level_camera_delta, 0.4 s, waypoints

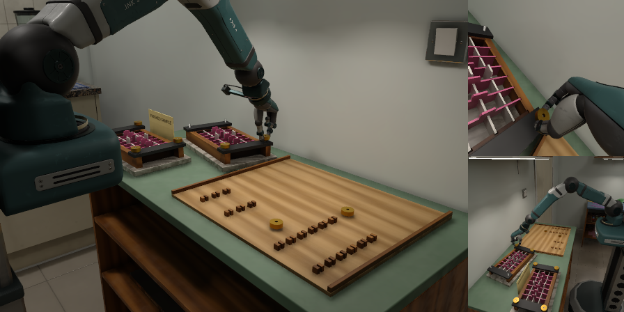R 91 352 1198, -4 100 4, 63 0 77, 10, tips 14 30 124, 15 66 125, 6 45 64. Base. Camera 1254, 0 33 94, 100 1 0

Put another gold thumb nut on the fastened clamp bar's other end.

R501501499525541521490t503511497i502490498m500500500 B500500500
